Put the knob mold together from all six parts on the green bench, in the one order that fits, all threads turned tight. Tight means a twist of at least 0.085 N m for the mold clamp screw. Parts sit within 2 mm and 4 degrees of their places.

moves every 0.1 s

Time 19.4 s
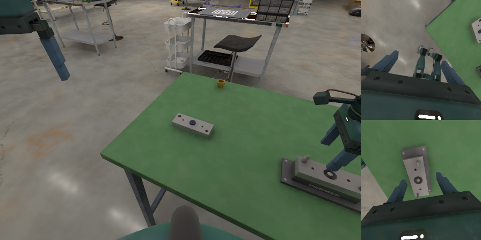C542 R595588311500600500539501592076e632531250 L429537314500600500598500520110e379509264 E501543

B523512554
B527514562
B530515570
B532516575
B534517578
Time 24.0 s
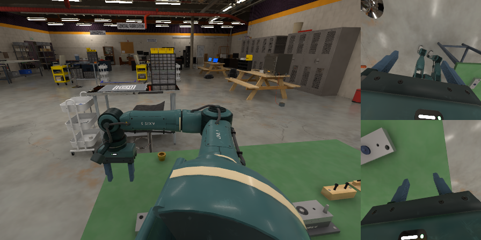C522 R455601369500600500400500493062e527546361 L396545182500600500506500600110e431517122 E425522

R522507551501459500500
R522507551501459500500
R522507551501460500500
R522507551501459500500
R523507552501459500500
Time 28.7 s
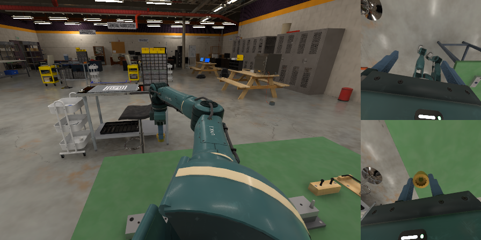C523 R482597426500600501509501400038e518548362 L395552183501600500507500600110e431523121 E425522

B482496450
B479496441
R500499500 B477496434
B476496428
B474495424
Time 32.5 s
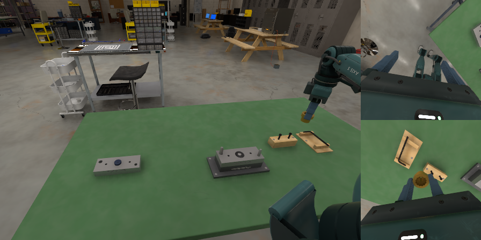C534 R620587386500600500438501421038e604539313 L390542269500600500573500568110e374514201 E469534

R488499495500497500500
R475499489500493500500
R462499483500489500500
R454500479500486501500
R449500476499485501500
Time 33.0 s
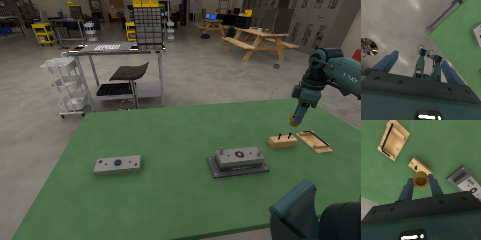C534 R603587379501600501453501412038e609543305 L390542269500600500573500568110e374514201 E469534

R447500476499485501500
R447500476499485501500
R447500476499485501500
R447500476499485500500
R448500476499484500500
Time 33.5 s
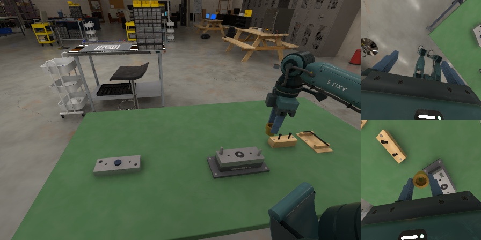C534 R575587366501600501479501402038e611545302 L390542269500600500573500568110e374514201 E469534

R448500476499484501500
R448500477499485501500
R451505479499485501500
R458511482499485500500
R474518488499488500500
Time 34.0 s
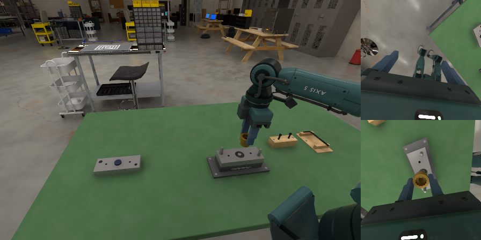C534 R551591356501600500506500400038e608542308 L390542269500600500573500568110e374514201 E469534

R489520494500491501500
R497514498500495501500
hold
hold
hold
hold
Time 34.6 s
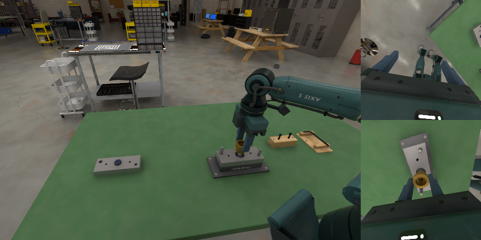C534 R550595355500600500512500401038e608542308 L390542269500600500573500568110e374514201 E469534

hold
R500501500
R501503500
R501505500
R501505500
R501505499
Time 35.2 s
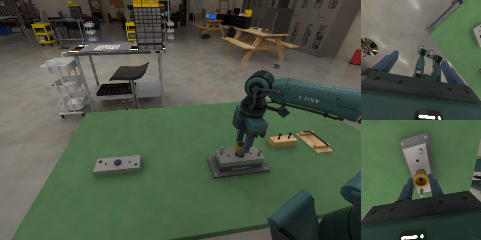C534 R550597355500600500512500401038e608542308 L390542269500600500573500568110e374514201 E469534

R500505499
R500506499
R500506500
R500505500
R500505500
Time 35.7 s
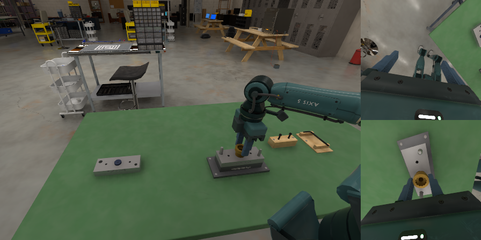C534 R550600355500600500512500401038e608543308 L390542269500600500573500568110e374514201 E469534

R500505500
R500505500
R500506500
R500506500
R500505500
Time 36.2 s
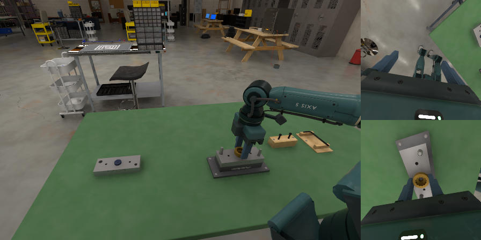C534 R550604355500600500512500401038e608543308 L390542269500600500573500568110e374514201 E469534

R500504500
R500503500
hold
hold
R500501499500500500518
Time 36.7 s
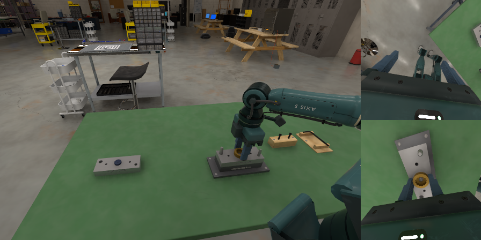C534 R550605355500600500512500401038e608543308 L390542269500600500573500568110e374514201 E469534

hold
R500501500
hold
hold
R500491500
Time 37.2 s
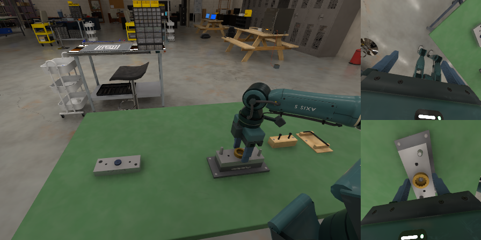C534 R550605355500600500512500401056e608543308 L390542269500600500573500568110e374514201 E469534

R499479500500500500524
R488474500
R473476500
R459487499
R450498499
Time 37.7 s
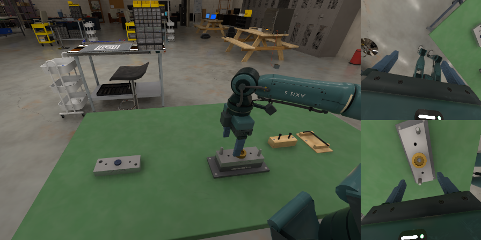C534 R537595355500600500512500401080e603540314 L390542269500600500573500568110e374514201 E469534

R446506498e464487534
R445507498
R445507499
R445507499
R446507499
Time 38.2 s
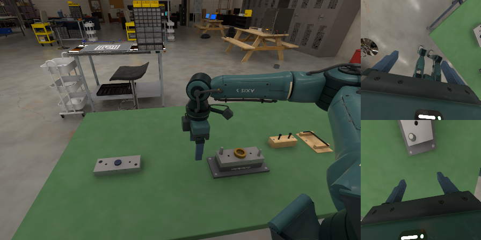C534 R508599355501600500512500401080e581535331 L390542269500600500573500568110e374514201 E469534

R445507498
R445506499500500501500e451495517
R445507499
R445506499
R445507499
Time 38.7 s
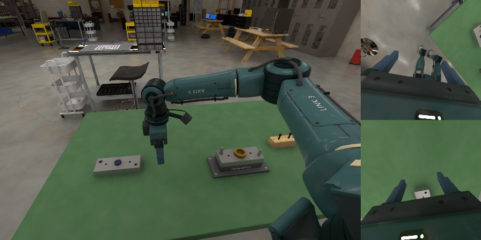C534 R479602354500600500512500401080e554534340 L390542269500600500573500568110e374514201 E469534

R445507499
R445507499
R446506499
R447506500
R456505500
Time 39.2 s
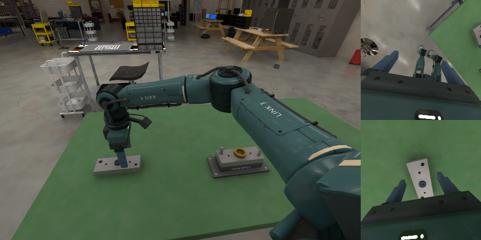C534 R450606353500600499512499401080e525538339 L390542269500600500573500568110e374514201 E469534

R468504500
R483502500
hold
hold
hold
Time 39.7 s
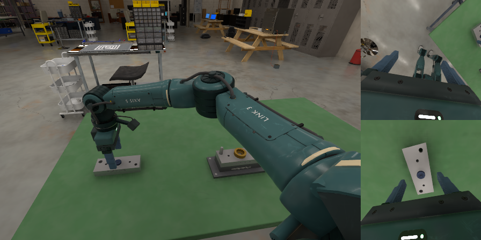C534 R444606353500600500512500401080e516540336 L390542269500600500573500568110e374514201 E469534

hold
hold
R500507500
R501515500
R501520500
R501520500
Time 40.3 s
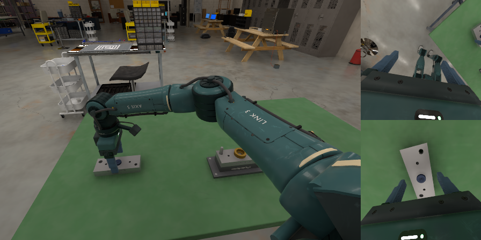C534 R444611353500600500512500401080e516543336 L390542269500600500573500568110e374514201 E469534

R500518500
R500516500
R500509500
hold
hold
R499500499500500500466
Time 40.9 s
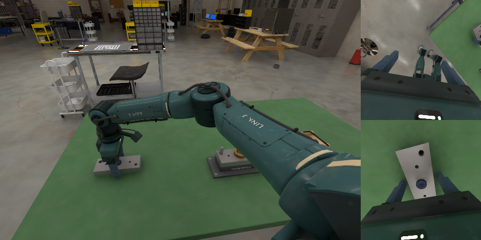C534 R445618353500600500512500401080e515546336 L390542269500600500573500568110e374514201 E469534

hold
R500500500
hold
hold
hold
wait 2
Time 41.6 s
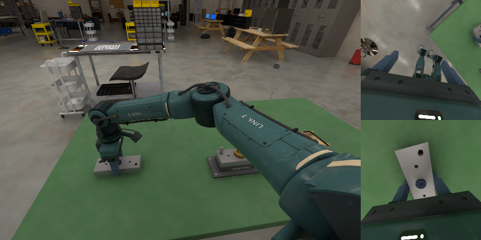C534 R444618353500600500512500401058e515546336 L390542269500600500573500568110e374514201 E469534

R500489500
R500475500
R499457500
R503447500
R515449502e519469504
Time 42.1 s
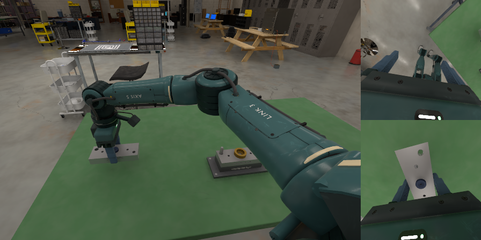C534 R445600353500600500512500401058e517538336 L390542269500600500573500568110e374514201 E469534

R530459503
R544476505
R552489506
R556498506
R557499506
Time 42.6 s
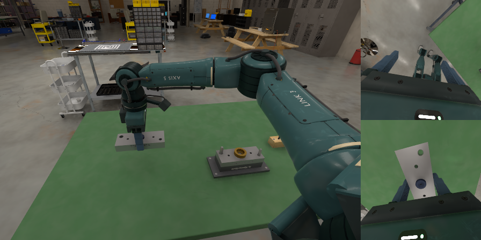C534 R470591356499600500513500401058e540530340 L390542269500600500573500568110e374514201 E469534

R557500506
R556500506
R556500506
R556499506
R556499506e549504484
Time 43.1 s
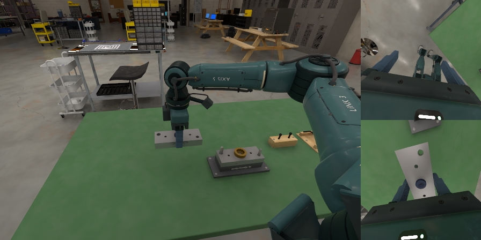C534 R500592359500600500513500401058e568532337 L390542269500600500573500568110e374514201 E469534

R556500506e546502481
R556500506500499500500
R555499506
R555498506
R554498506
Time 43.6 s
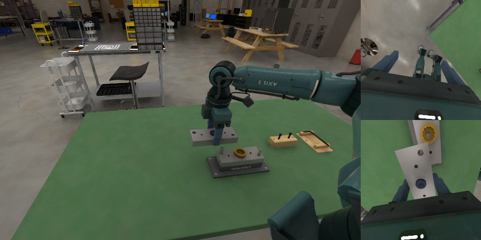C534 R529592362499600500513500401058e591536325 L390542269500600500573500568110e374514201 E469534

R555499506500500499500
R552499506
R542499504
R529499503
R515499502
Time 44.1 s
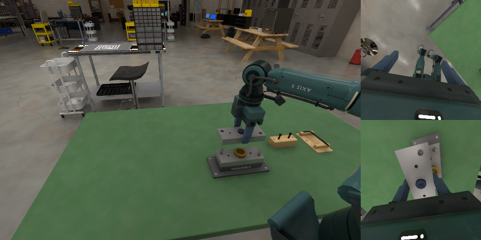C534 R550593364500600500514500401058e604541312 L390542269500600500573500568110e374514201 E469534

hold
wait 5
R499498500
hold
hold
hold
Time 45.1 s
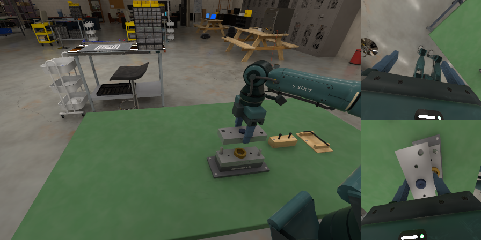C534 R551593364500600500513500401058e604541312 L390542269500600500573500568110e374514201 E469534

R498499490
R497501480
R497502476
R497504479501499501500
R498506488
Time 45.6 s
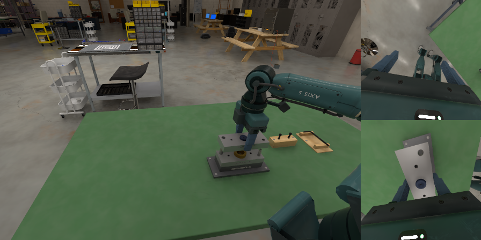C534 R550594356500600501514501401058e608542308 L390542269500600500573500568110e374514201 E469534

R499507495500500500500
R500508499
R500509499
R500511499
R500514499
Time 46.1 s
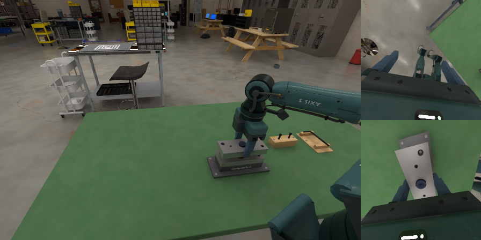C534 R550600355500600501514501401058e608543307 L390542269500600500573500568110e374514201 E469534

R500512499
R500508499
R500504499
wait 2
R500498500
hold
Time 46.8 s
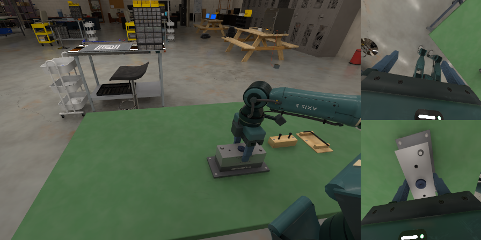C534 R550604355500600501514501401058e608543308 L390542269500600500573500568110e374514201 E469534

hold
hold
R500500500500500500518
hold
hold
hold
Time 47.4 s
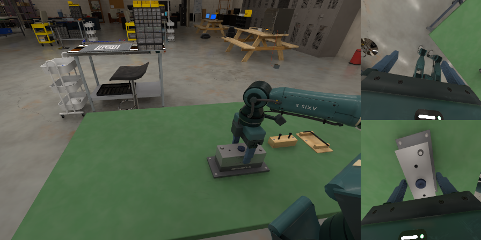C534 R550604355500600501514501401076e608543308 L390542269500600500573500568110e374514201 E469534

hold
R500492499500499500500
R500482499499498500460
R509476505499490500460
R521476514500481500460
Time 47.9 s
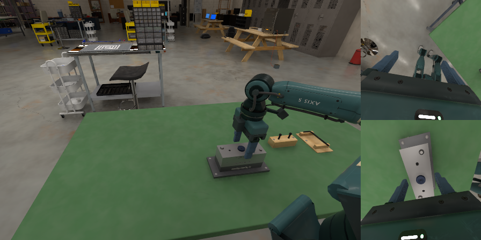C534 R551598356500600500520500402065e608543307 L390542269500600500573500568110e374514201 E469534

R534484521500476500465
R542495525500474499500
R545502527500473499500
R546504528501473499500
R546504528501473500500
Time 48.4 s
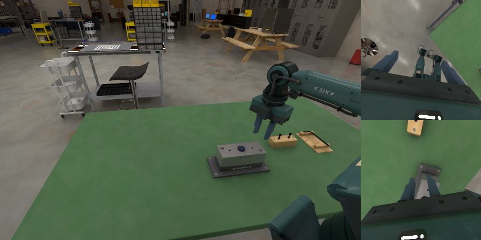C534 R572594368500600500562500422030e610543304 L390542269500600500573500568110e374514201 E469534

R545506527501473500500
R544508527501473499500
R543511526501473499500
R535510521501478499500
R525509515500484499500
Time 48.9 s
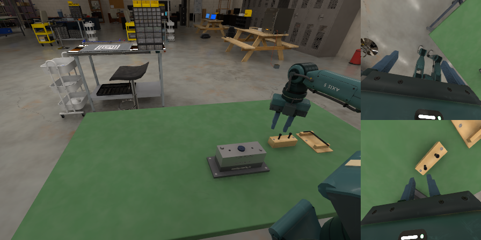C534 R594599381499600500591501458030e608543308 L390542269500600500573500568110e374514201 E469534

R513505509500491499500
hold
hold
hold
R501507497
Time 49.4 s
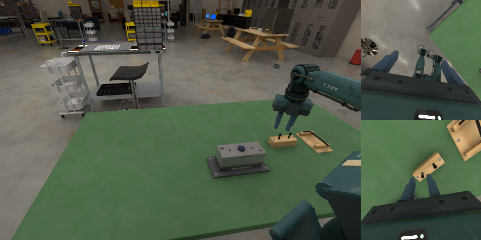C534 R598600383500600500594500465030e607543309 L390542269500600500573500568110e374514201 E469534

R501514495
R501517495
R501514497
R500509499
hold
